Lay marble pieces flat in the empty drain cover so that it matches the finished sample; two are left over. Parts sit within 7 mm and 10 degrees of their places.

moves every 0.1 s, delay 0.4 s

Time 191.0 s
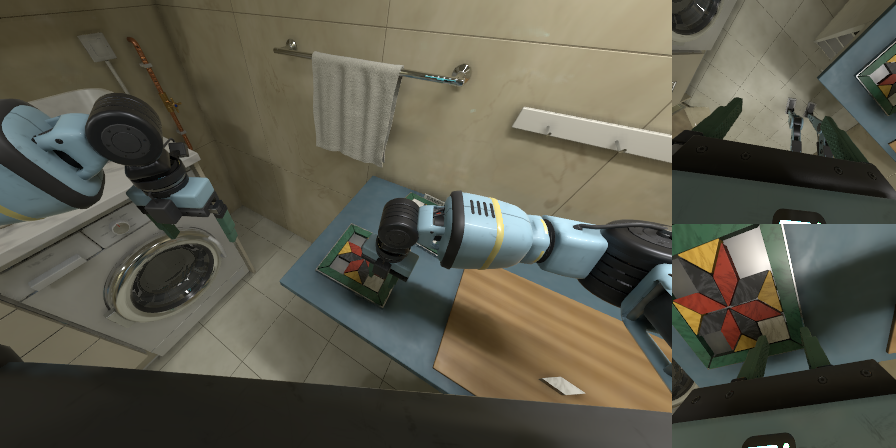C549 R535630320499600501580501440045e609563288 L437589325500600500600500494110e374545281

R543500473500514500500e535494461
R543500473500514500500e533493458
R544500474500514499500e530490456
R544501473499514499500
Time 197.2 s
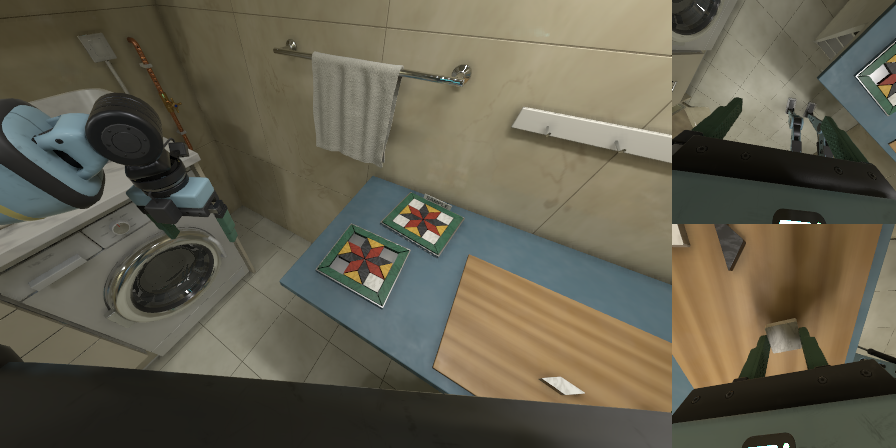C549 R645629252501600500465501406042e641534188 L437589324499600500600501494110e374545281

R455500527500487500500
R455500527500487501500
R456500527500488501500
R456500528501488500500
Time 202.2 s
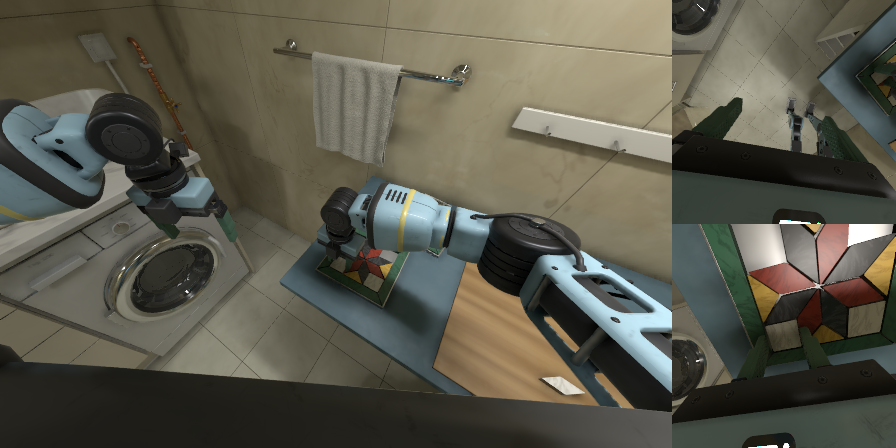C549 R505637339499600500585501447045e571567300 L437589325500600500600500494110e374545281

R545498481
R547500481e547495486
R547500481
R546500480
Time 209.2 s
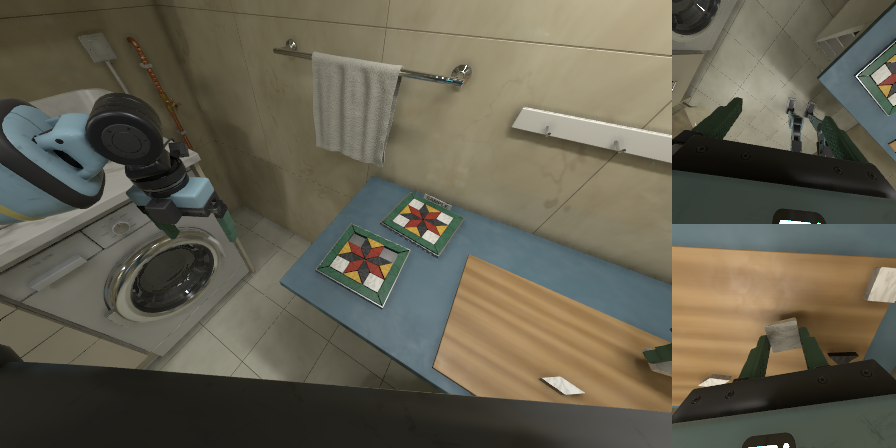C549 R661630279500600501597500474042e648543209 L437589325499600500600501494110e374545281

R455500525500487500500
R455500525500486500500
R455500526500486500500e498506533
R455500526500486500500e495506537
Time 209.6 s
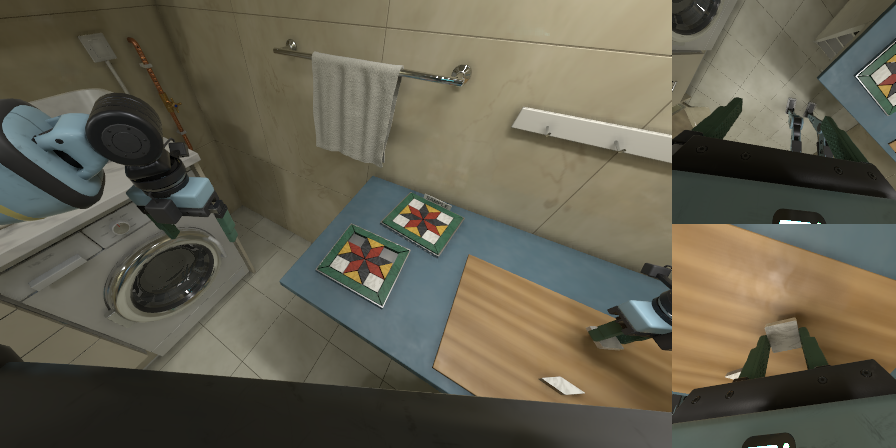C549 R639630292500600501600500497042e648546218 L437589325499600500600501494110e374545281

R455499527500486500500
R454501525500486501500
R455500526500487501500
R455500525500487500500
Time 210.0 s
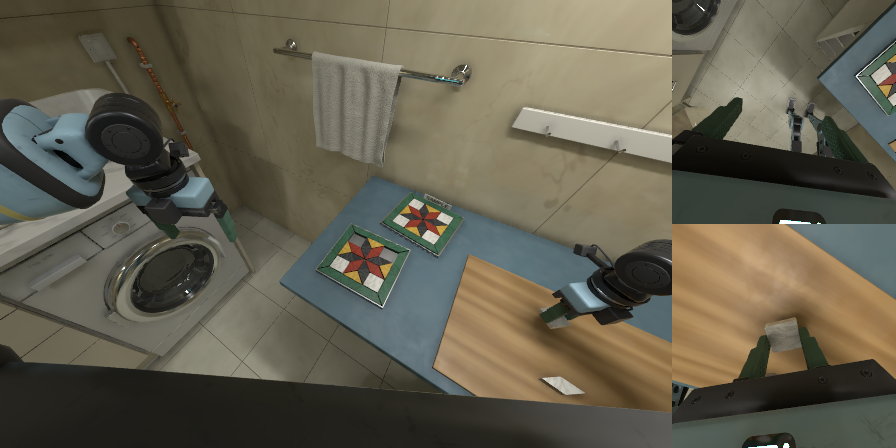C549 R622629302500600501599500516042e647549233 L437589324499600500600501494110e374545281

R455500525500486500500
R455500526500486500500
R455499526500486500500e476504541
R456499525501487500500e474502539
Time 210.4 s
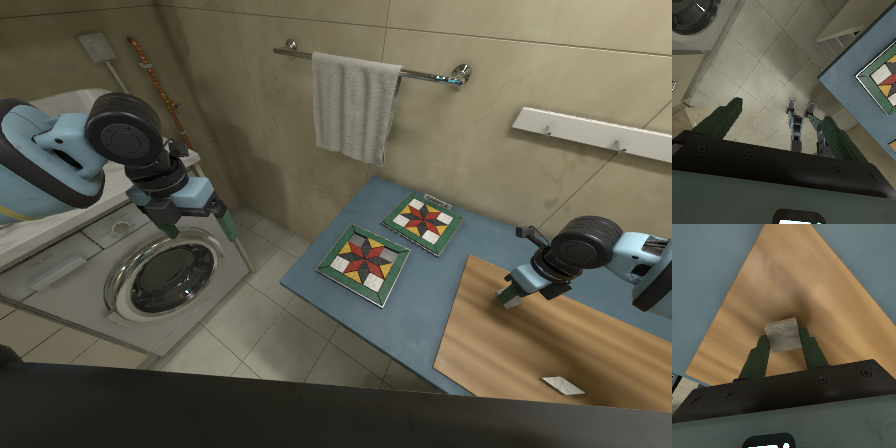C549 R599630314500600500592500539042e642553250 L437589324499600500600501494110e374545281

R456500525501487500500
R455500525500486500500
R455499526500486500500
R455500526500486500500
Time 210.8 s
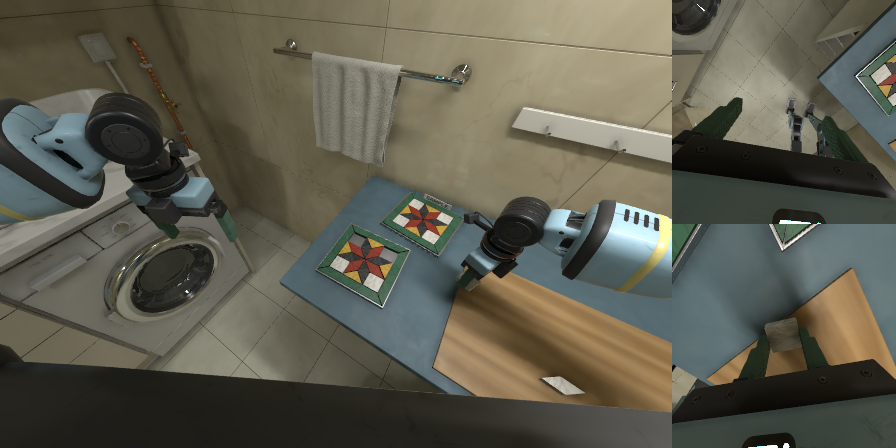C549 R582630324500600500584500555042e632555268 L437589325499600500600501494110e374545281

R455500525500486500500e461502531
R457502524500487500500e461501527
R461505523501488500500e461504522
R469507518501490500500e467505516
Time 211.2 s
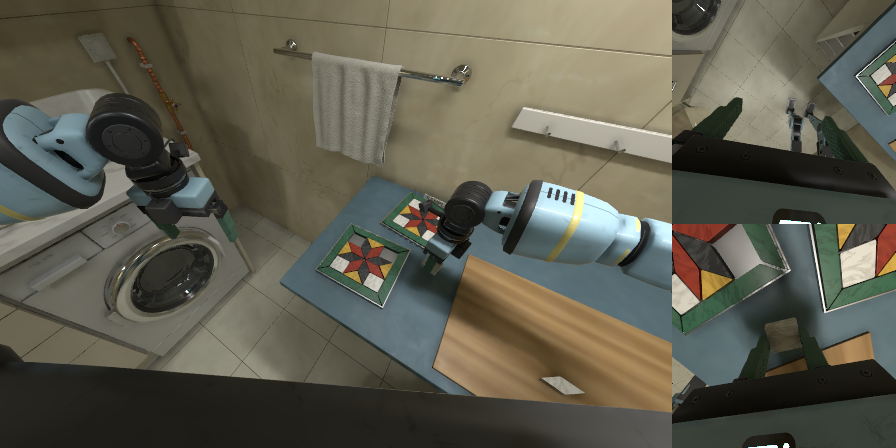C549 R562630336500600500570500571042e617558283 L437589325499600500600501494110e374545281

R479507512500494500500
R488507506500497501500
hold
hold
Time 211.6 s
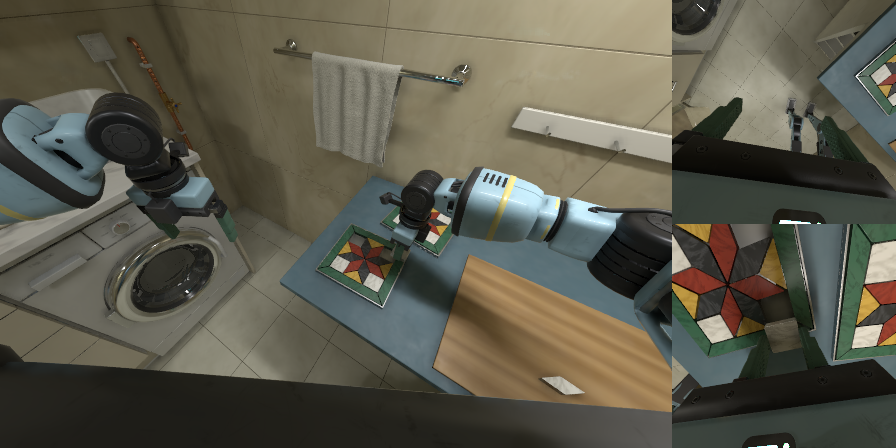C549 R545632345500600500556500583042e600560294 L437589325500600500600501494110e374545281

hold
hold
hold
R500503500
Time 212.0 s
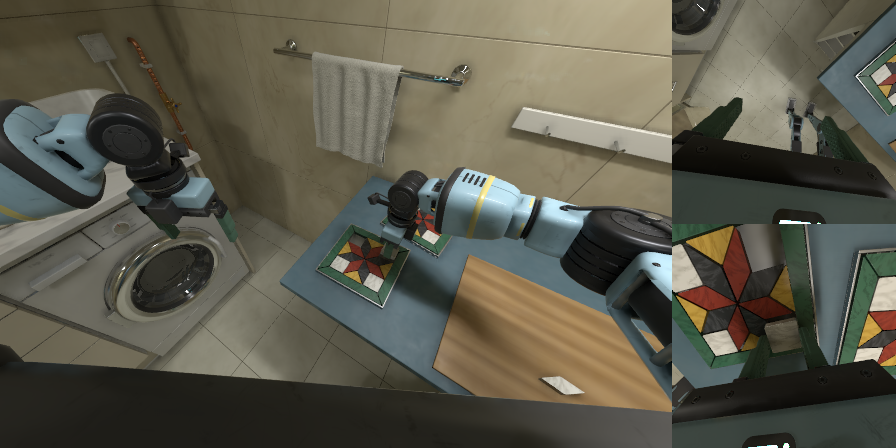C549 R542633347499600500554500584042e597561295 L437589325499600500600501494110e374545281

R500506500
R499508500
R499507500
R500506500
R501506500
R501505500
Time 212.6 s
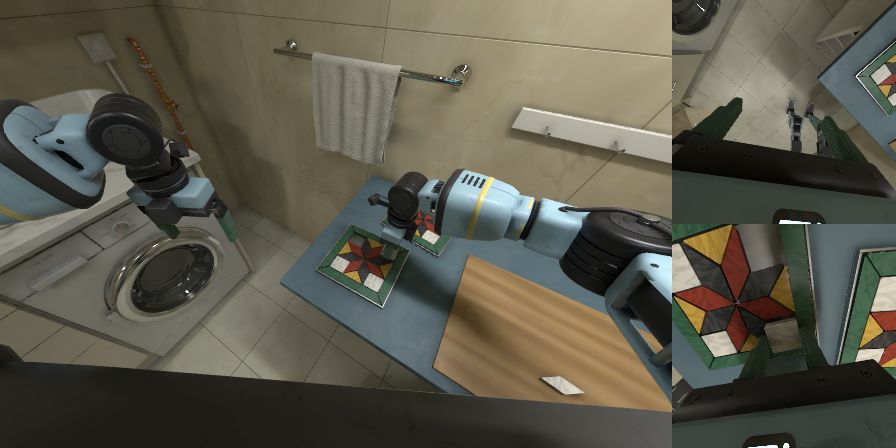C549 R542635347499600500554500584042e596562295 L437589325500600500600501494110e374545281

R500504500
hold
hold
hold
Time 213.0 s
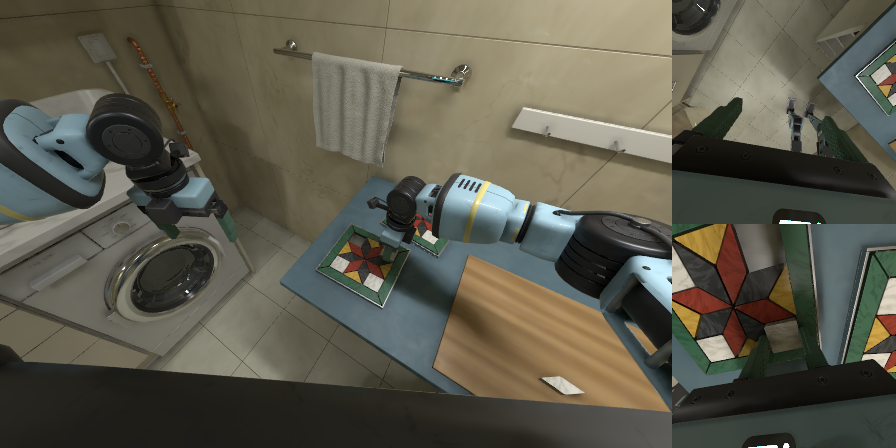C549 R542638347499600500554501584042e596564295 L437589325500600500600501494110e374545281

R500500500500500500510
R500500500500500500503
R500496500
R500490500
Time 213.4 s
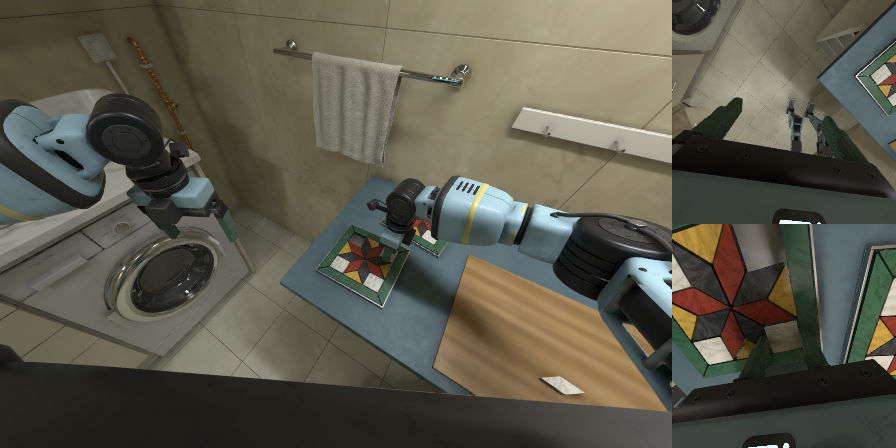C549 R542639347499600500554500584042e596564295 L437589325500600500600501494110e374545281

R505483498500501500500
R514478493500504500500
R526482488500507500500
R539491482500511500500e536490483
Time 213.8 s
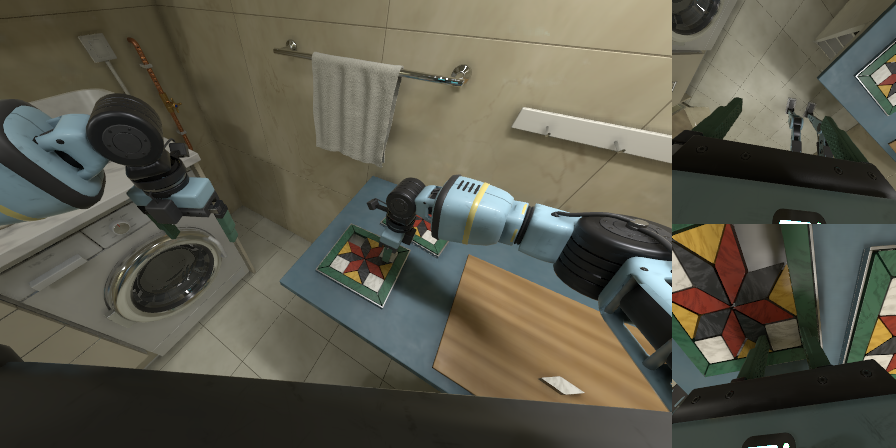C549 R542637347499600500554500584045e596563295 L437589325500600500600500494110e374545281

R546498478499513500500
R547500478499514500500
R547501478500514500500
R548501478500513500500
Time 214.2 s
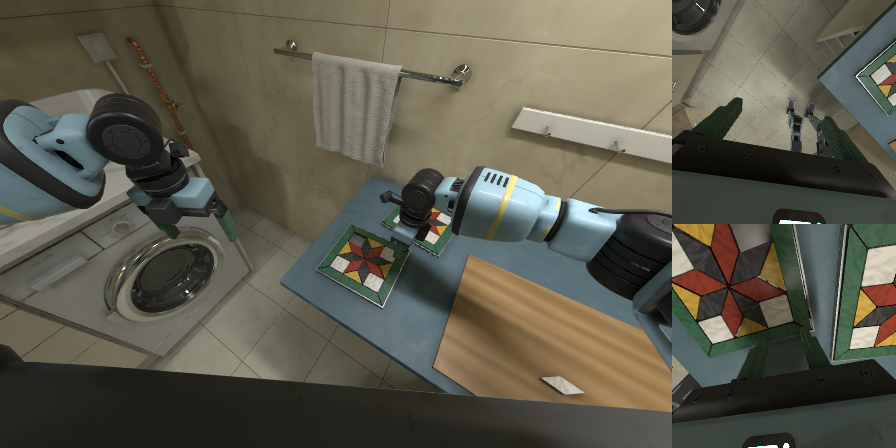C549 R555629341500600501564500577045e608558290 L437589325500600500600500494110e374545281

R548500478499513500500
R547499478499514500500e530492466
R547500478500514500500e527490466
R547500478500514500500
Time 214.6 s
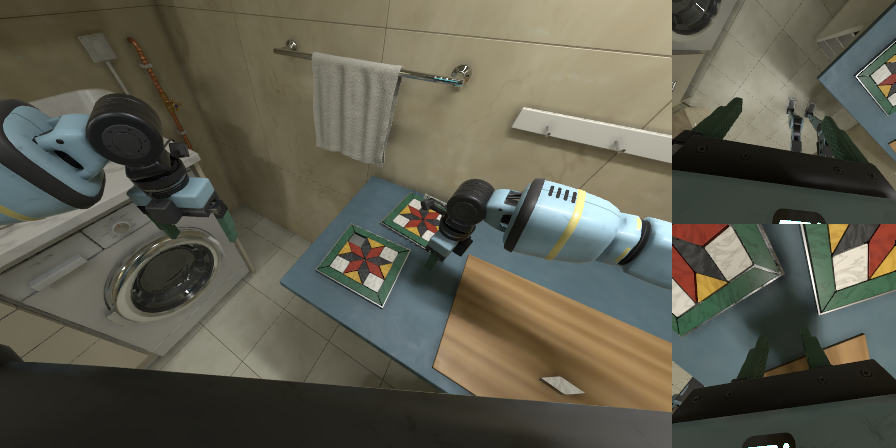C549 R574630332499600501577500564045e625557276 L437589325500600500600500494110e374545281

R547500478500513500500
R547500477500513500500
R548500478500514499500
R548500478499514499500
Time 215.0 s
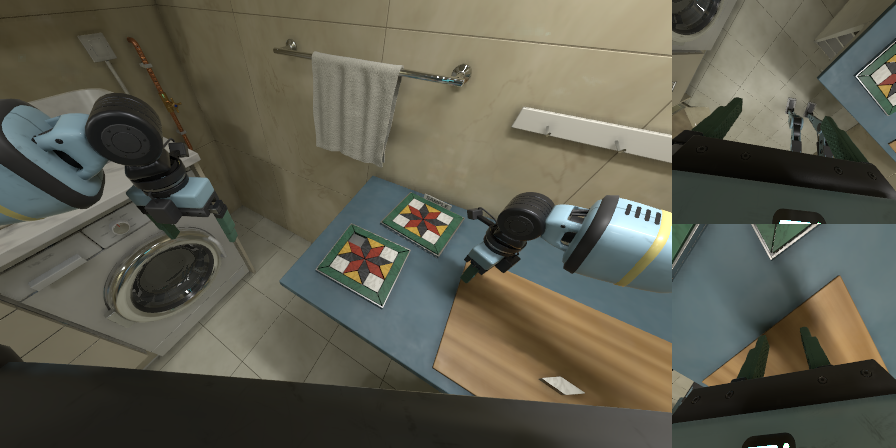C549 R595629322499600501589501546045e637554260 L437589324500600500600500494110e374545281

R547500478499513500500
R547500478500513500500
R548500478500514500500
R547500478500514500500
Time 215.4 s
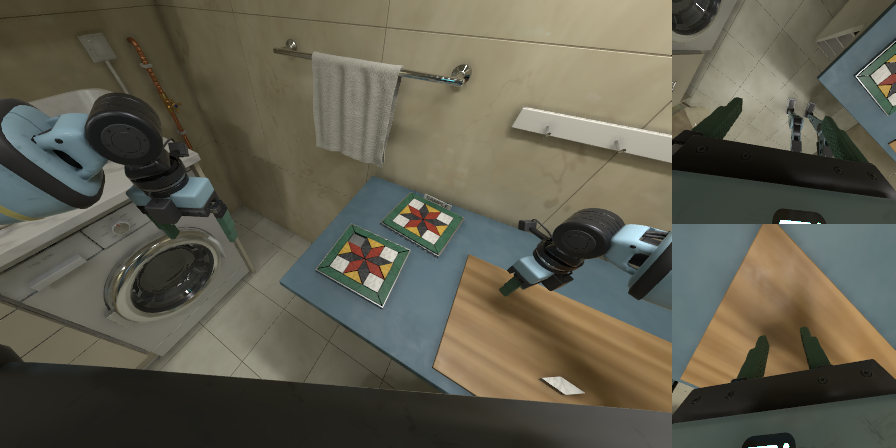C549 R618629311500600500597500524045e644552244 L437589325500600500600500494110e374545281

R547500478500514500500
R547500478500513500500
R548500478500513499500
R547500478500514499500
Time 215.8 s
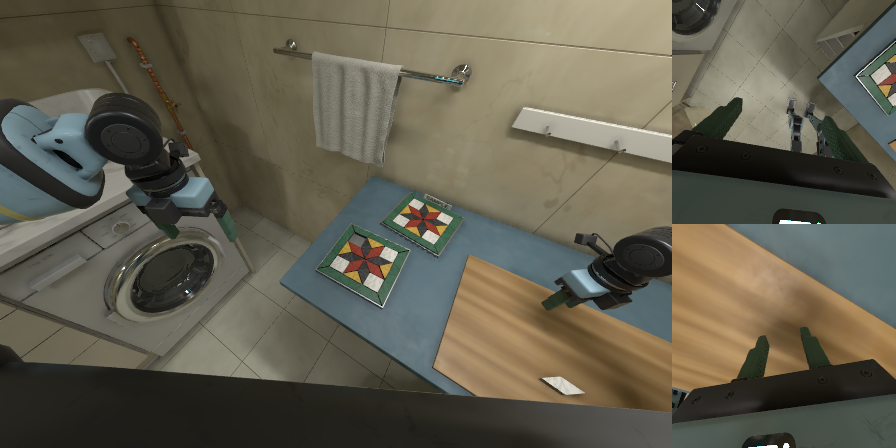C549 R637629303499600500600501506045e647549230 L437589325500600500600500494110e374545281

R547500477500514500500
R548500478500513500500
R547500478500513500500
R547500478500514500500
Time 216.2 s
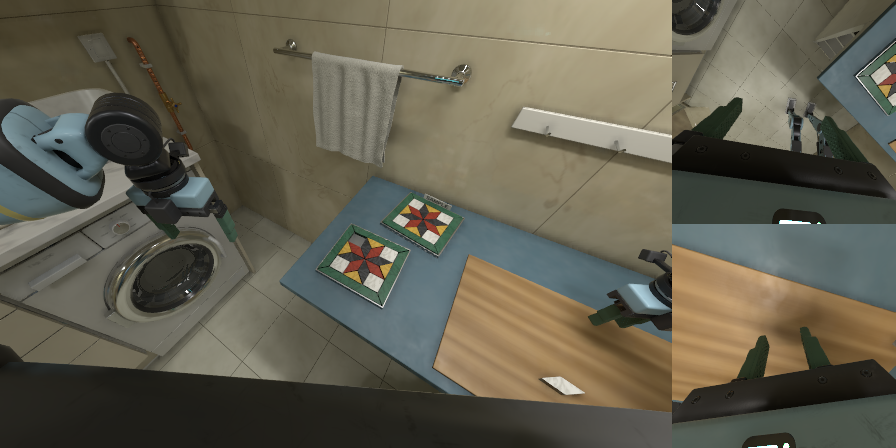C549 R660629292500600501598500482045e648546221 L437589325500600500600500494110e374545281

R547500478500514499500
R547500478500514499500
R545500479500513499500
R542502481500511500500
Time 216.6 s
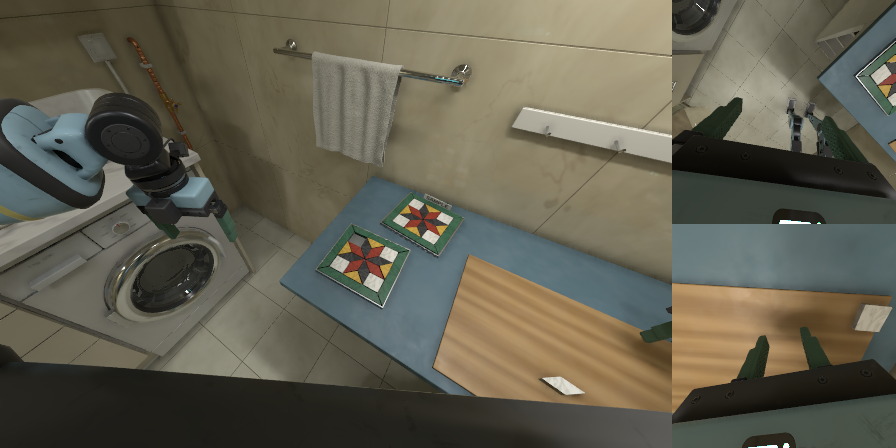C549 R681629282499600501592501462045e648546218 L437589325500600500600500494110e374545281

R534504485500509500500
R522506490500507499500
R513506494500504499500
hold
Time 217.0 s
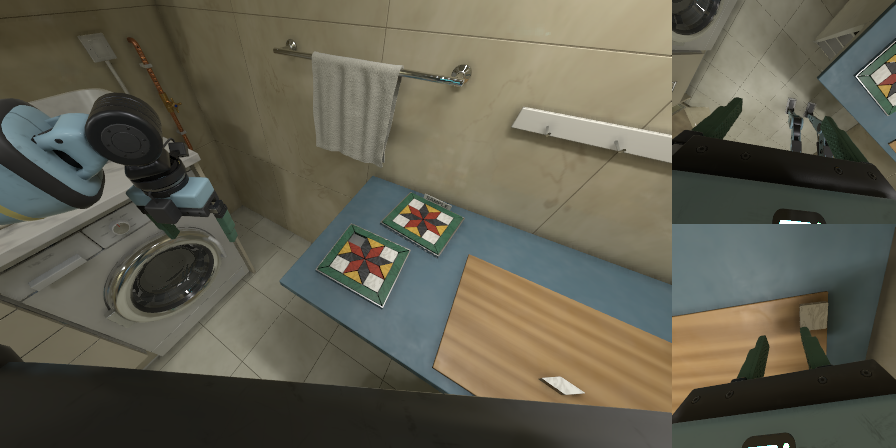C549 R700630273499600501584501446045e648548221 L437589325500600500600500494110e374545281

hold
hold
hold
hold
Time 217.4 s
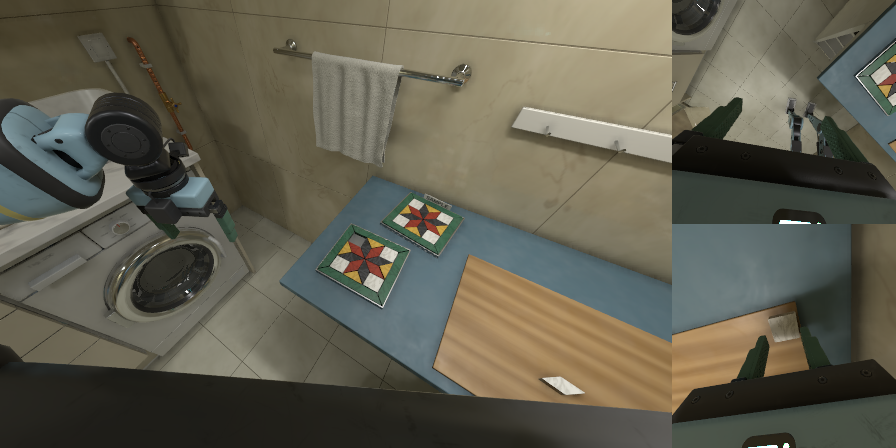C549 R705632271500600501581501441045e648550226 L437589325500600500600501494110e374545281

R500507500500500500508
R500513500
R500514500
R500511500
R500507500
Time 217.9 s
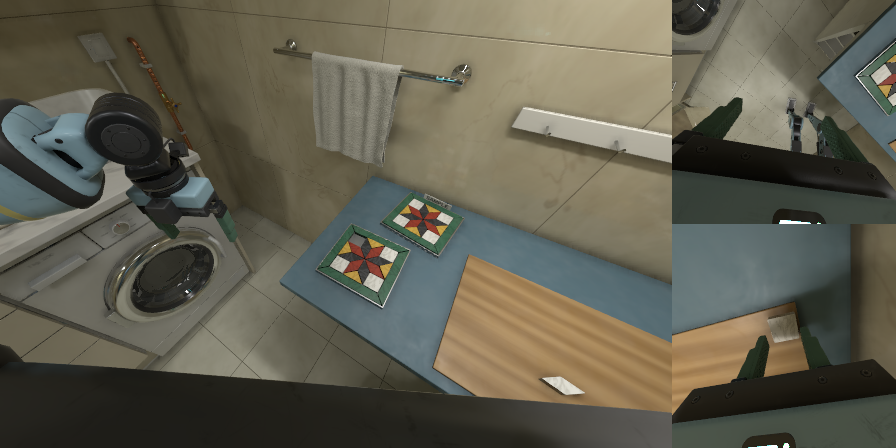C549 R705633271500600501581501441047e648551226 L437589325500600500600500494110e374545281

R501504500
R500502500
hold
hold
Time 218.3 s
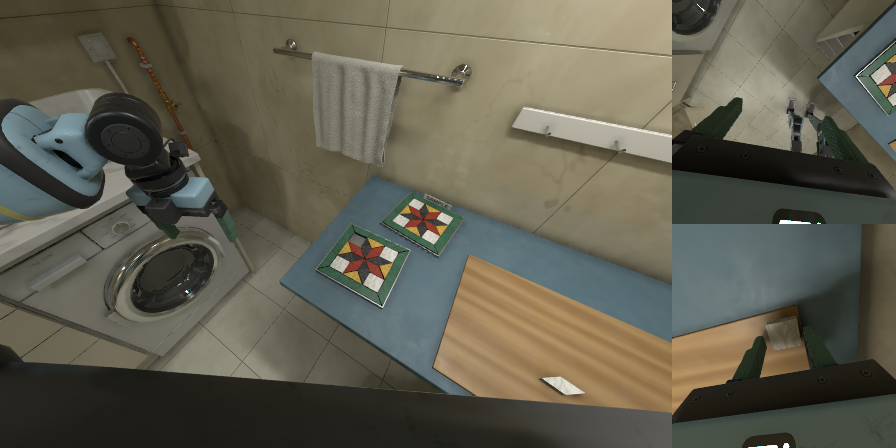C549 R705638271500600501581501441053e647553228 L437589325500600500600500494110e374545281

R500500500500500500485
hold
hold
R500502500500500500497
R500500500
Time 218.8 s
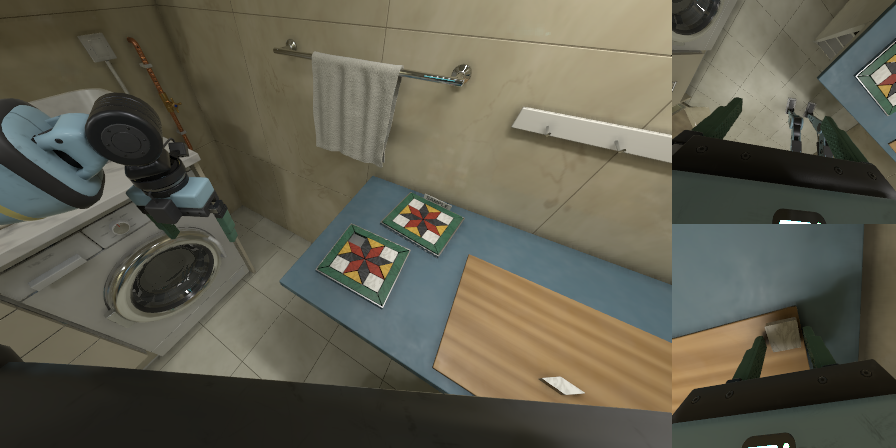C549 R705638271500600501581501441052e647553229 L437589325500600500600501494110e374545281

R500494500
R499486501
R492480504
R481480509
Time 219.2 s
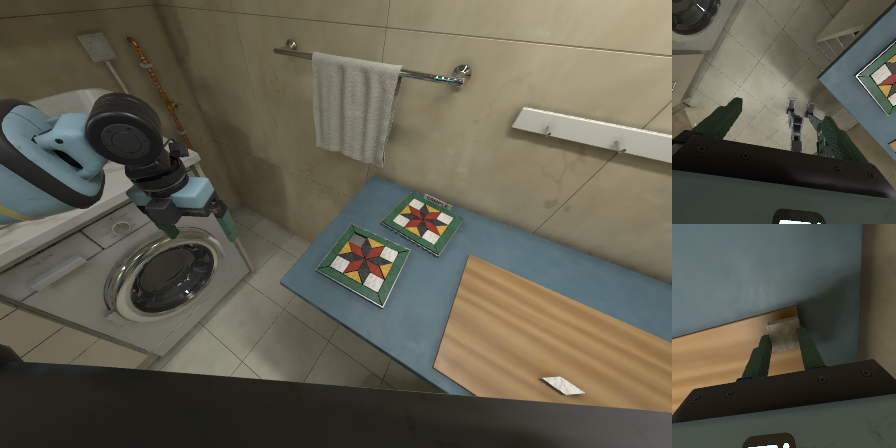C549 R705638271500600501581500441036e647553228 L437589325500600500600500494110e374545281

R469487514500500500503
R459496520
R455500522
R455501522500499500500
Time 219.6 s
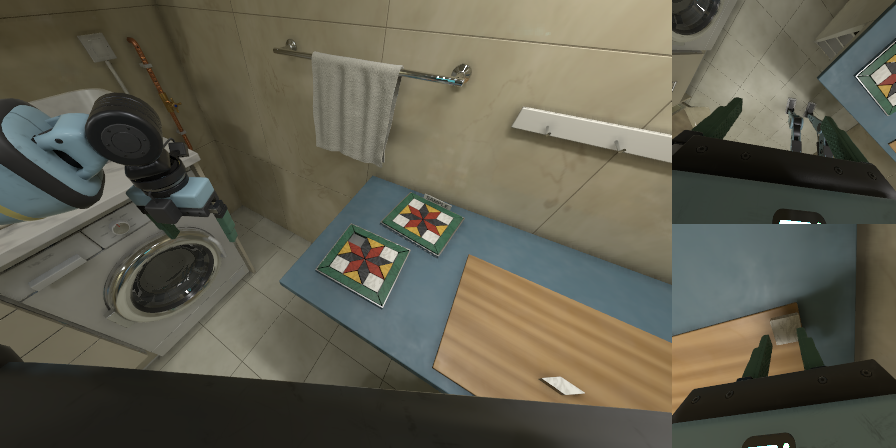C549 R702632272500600501581500441036e648548223 L437589325499600500600501494110e374545281

R455500522
R454500522
R454501522
R454501522500499501500
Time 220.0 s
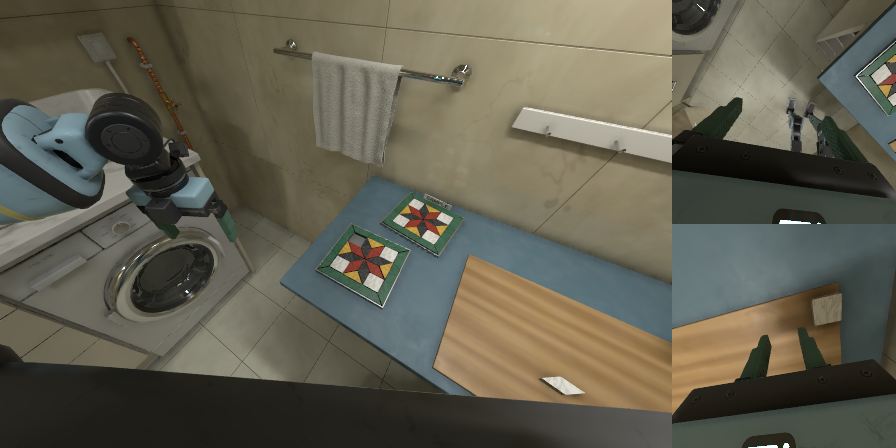C549 R682630282501600501581500442039e648545218 L437589325499600500600501494110e374545281

R455500522
R455500522
R454500522
R455500522
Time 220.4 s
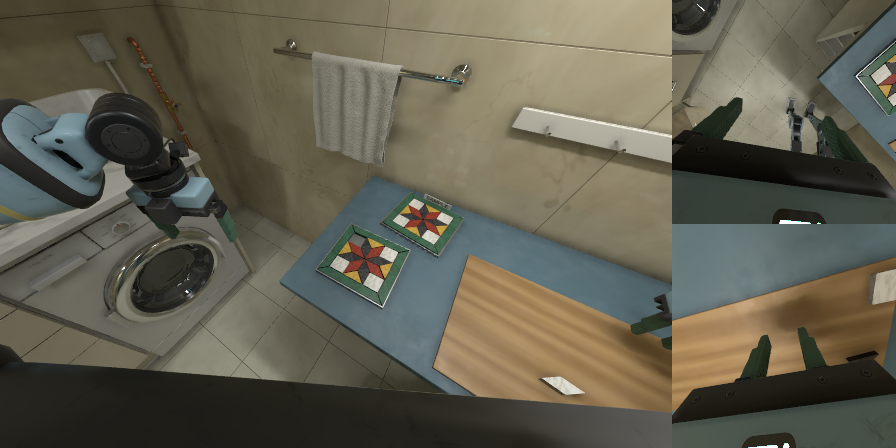C549 R664630290501600501582500442039e648546220 L437589325499600500600501494110e374545281

R455500523e497507524
R455501522500499500500e496505526
R455500522e494508528
R455500522e492511530
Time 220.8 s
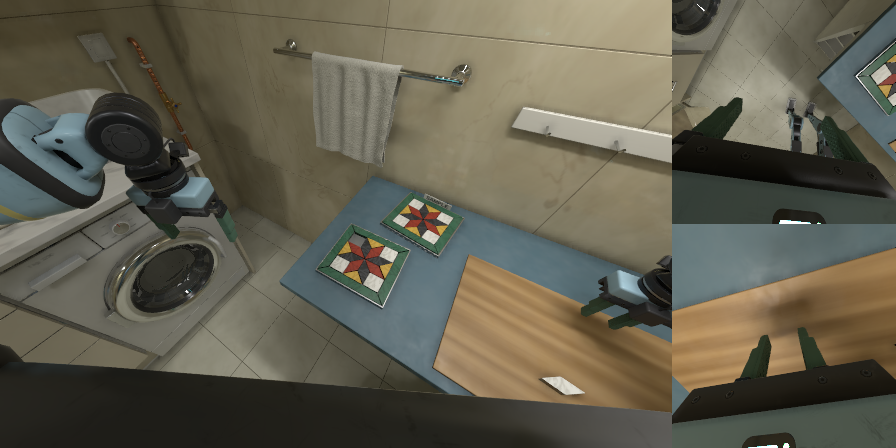C549 R642630301500600501582500443039e648550228 L437589325499600500600501494110e374545281

R455500522e491510530
R454500522500499501500e489509532
R454500522
R455500522
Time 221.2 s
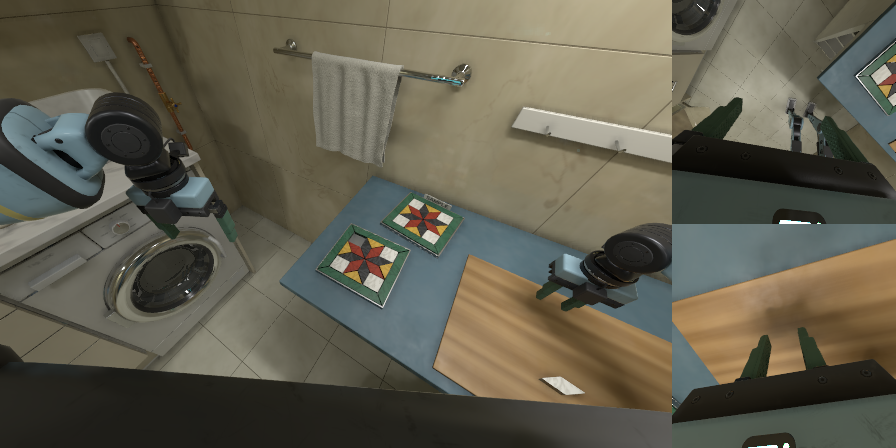C549 R622630311500600501582500443039e645553240 L437589325499600500600501494110e374545281

R455500522
R455500522
R455500522
R454500522500499500500e474505534
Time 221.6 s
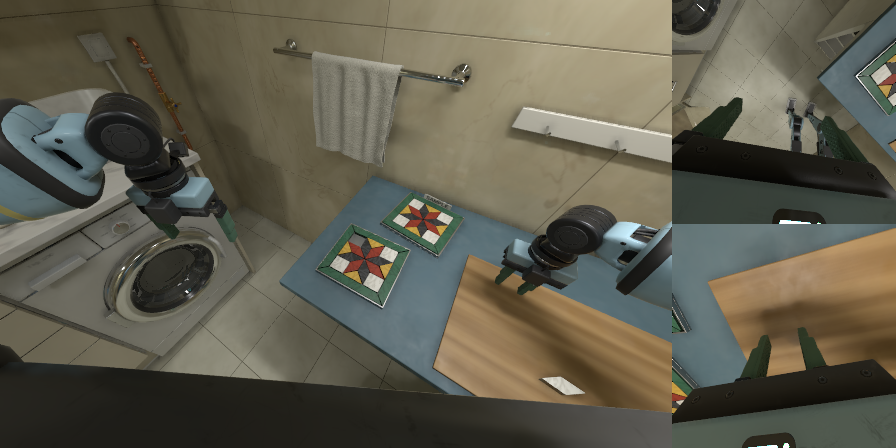C549 R604629319500600500583500444039e639557255 L437589324499600500600501494110e374545281

R455500522e471504534
R455500522e469505532
R455501522e467506530
R455500522501499500500e465505529
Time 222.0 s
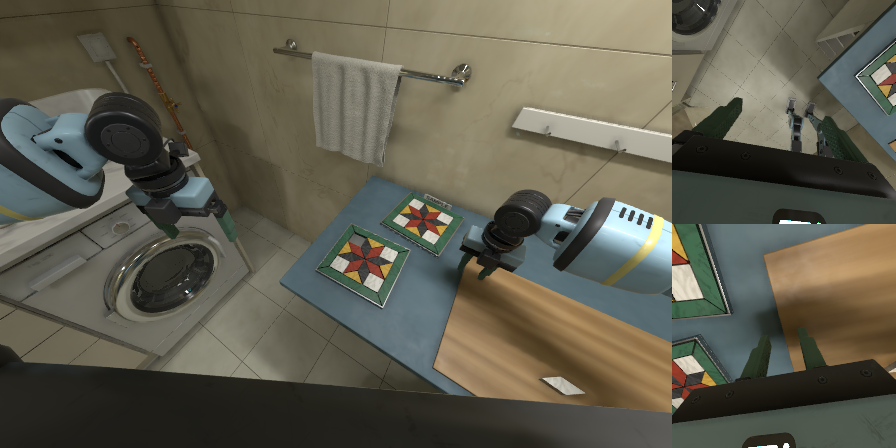C549 R584630329500600500583500444039e629561270 L437589324499600500600501494110e374545281

R454500522e463504527
R455500522e460503525
R455499522e457502523
R455499522e455501520
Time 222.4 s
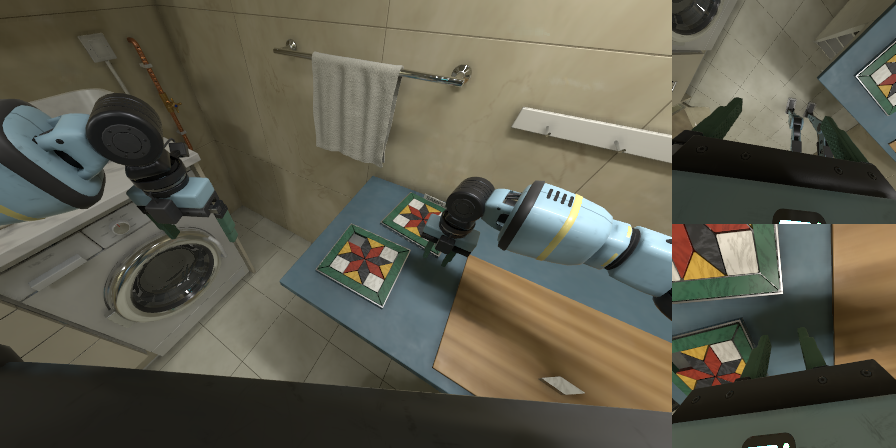C549 R562630340500600500584500445039e614564284 L437589324499600500600501494110e374545281

R454500522500499500500e452501518
R455501522e450500515
R459504520e451501511
R464506517e453501507
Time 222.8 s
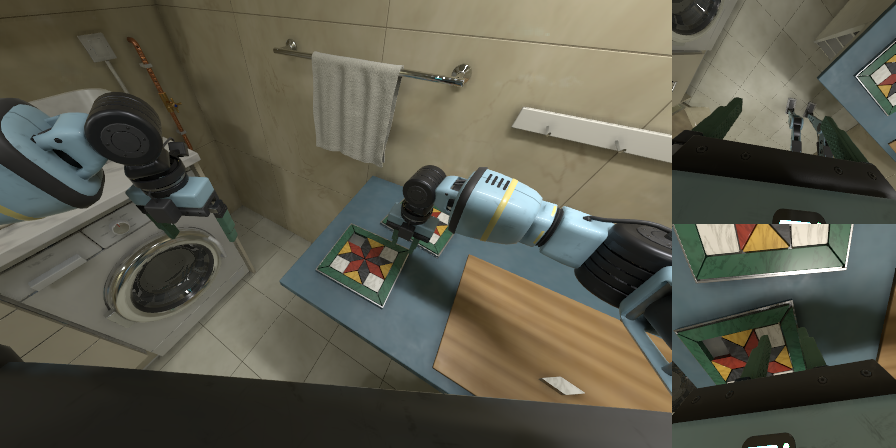C549 R544630349500600500584500445039e595565295 L437589325499600500600501494110e374545281

R473508512e463502503
R483508508e475502500
R493505504
hold
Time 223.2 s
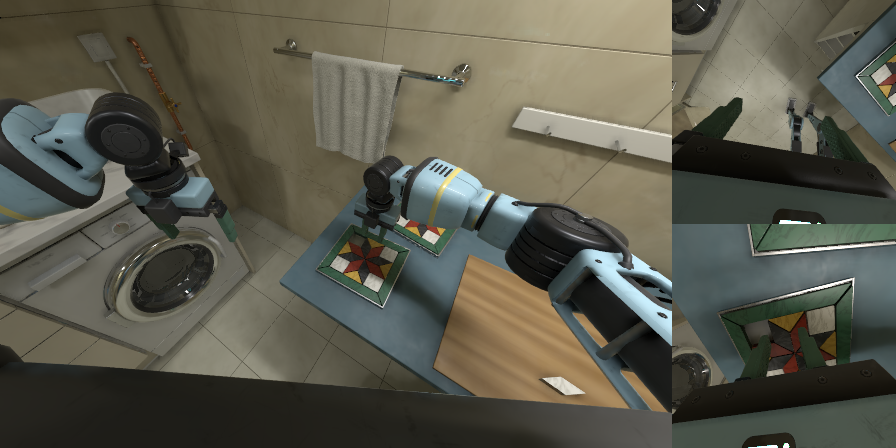C549 R525630358500600499584500446039e573565300 L437589324499600500600501494110e374545281

hold
hold
hold
R500500501500500500521
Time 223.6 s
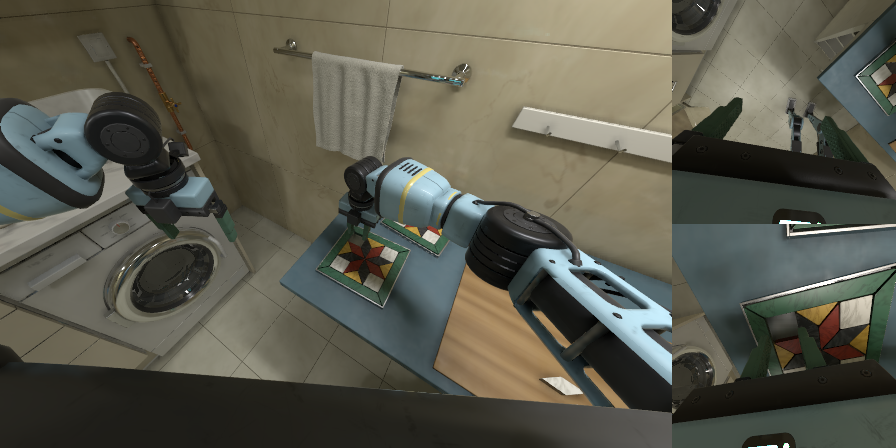C549 R519633361500600500584500446039e566565300 L437589324499600500600501494110e374545281

hold
hold
hold
hold
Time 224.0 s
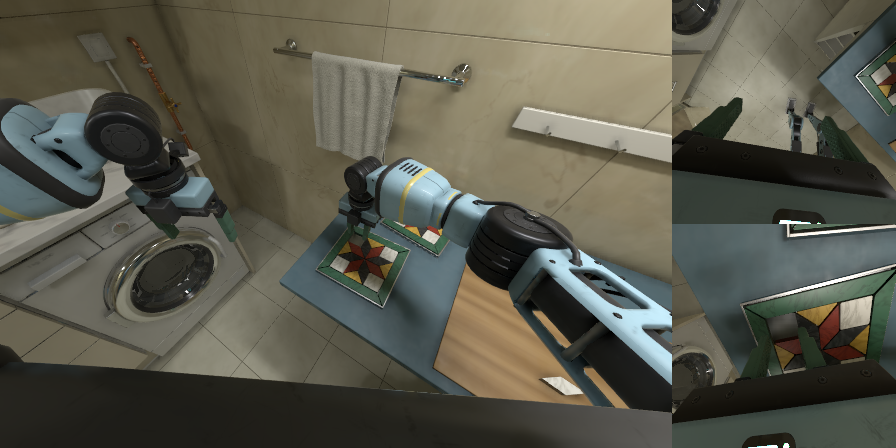C549 R519633361500600500584500446051e566565300 L437589324500600500600500494110e374545281

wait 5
R508493495500500500493
R519487490
R533490485
R542497481
R546500478e554500486
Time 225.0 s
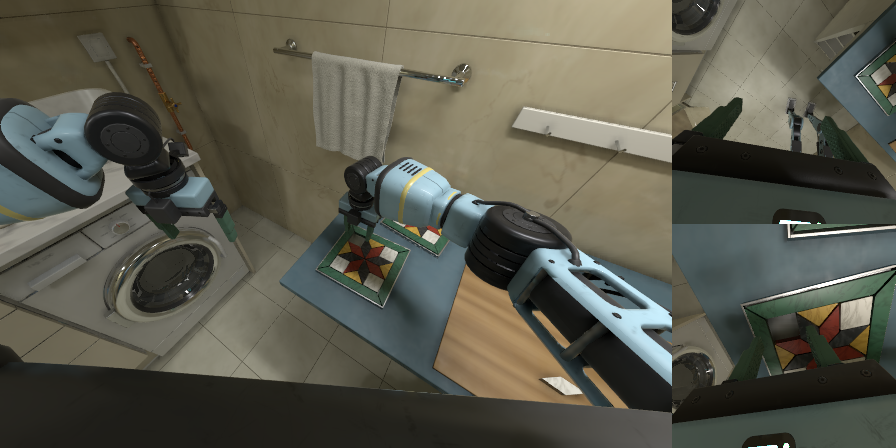C549 R519633360500600500584500446060e568565300 L437589324500600500600500494110e374545281

R545500477e551498483
R545500478500501500500e548498481
R546501478e545498478
R546500478e542497476
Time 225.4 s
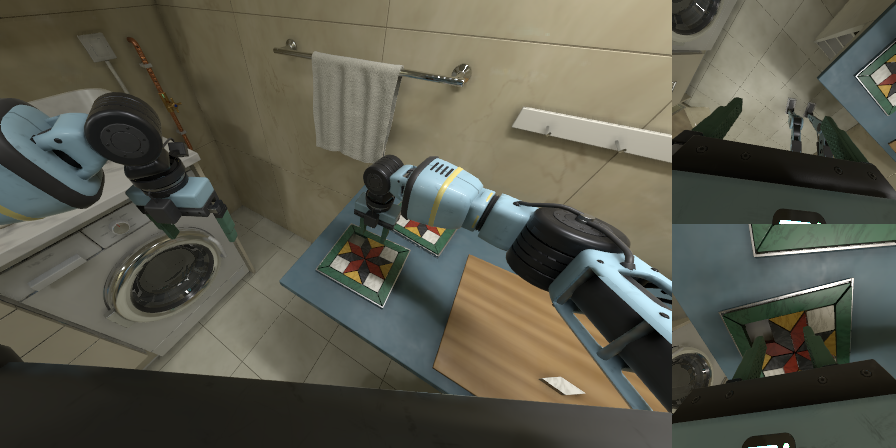C549 R537629352500600501584501446053e590565296 L437589324500600500600500494110e374545281

R545500478e539496474
R545501477
R546500478499501500500
R545500478
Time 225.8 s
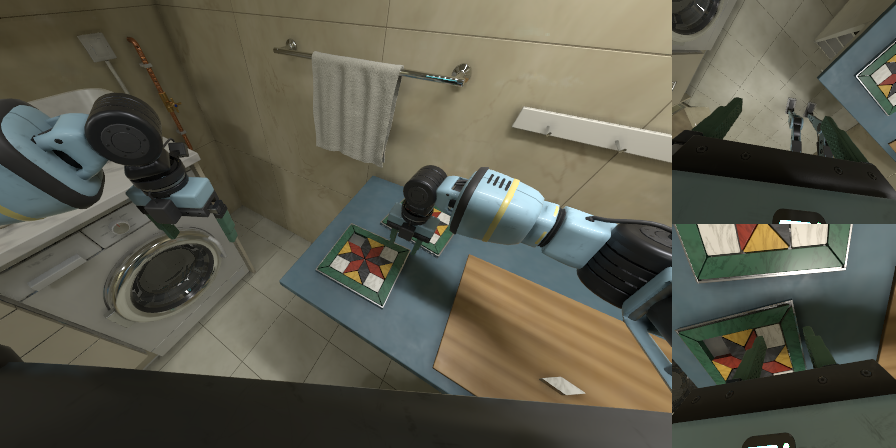C549 R554629344500600501584501445053e610564287 L437589325500600500600500494110e374545281

R545500478
R545500478
R545500479e525490467
R545500479e523488467
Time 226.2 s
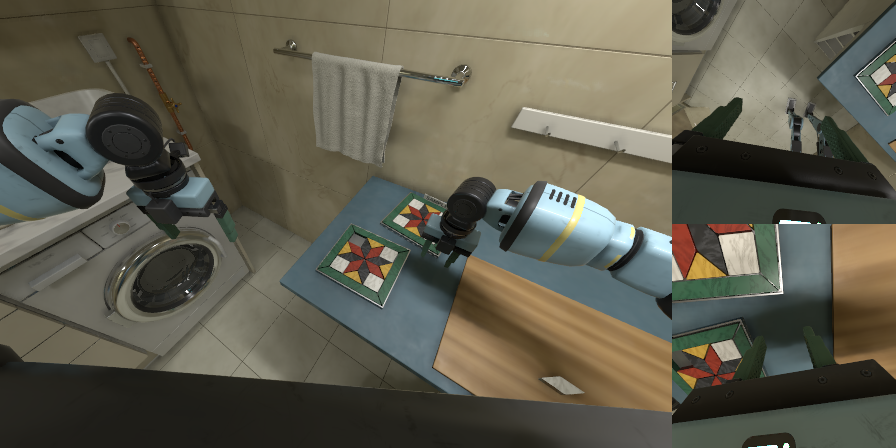C549 R575629334500600501583501445053e626562273 L437589325500600500600500494110e374545281

R545500478500501500500
R546500477
R546500478
R546500478
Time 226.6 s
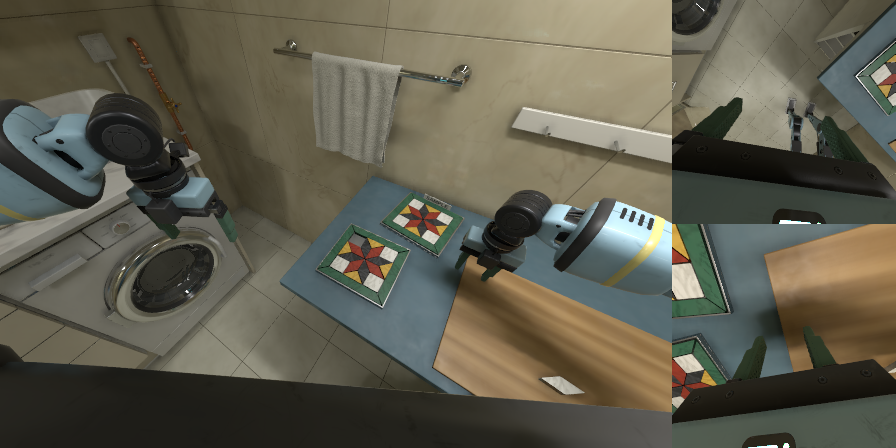C549 R594629325500600501583501445053e637558259 L437589325500600500600500494110e374545281

R545500478
R545500479500501500500
R545500478
R545500478
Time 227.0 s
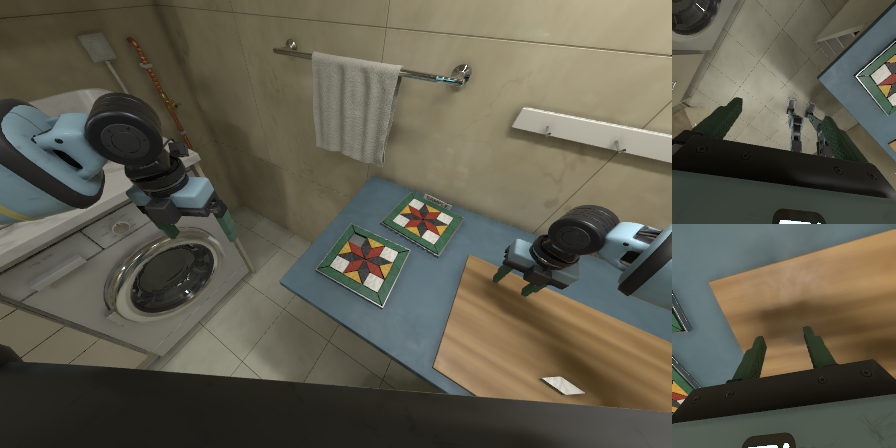C549 R617629313500600501583501444053e644554243 L437589325500600500600500494110e374545281

R545500478
R546500478
R545500478499501500500
R545500478
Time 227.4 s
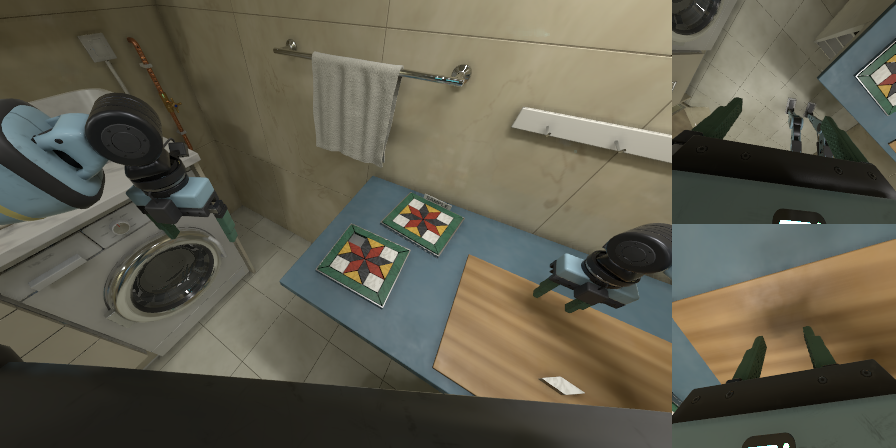C549 R637629304499600501582501443053e647550230 L437589325500600500600500494110e374545281

R545500479
R546500478
R545500478500501499500
R545500478
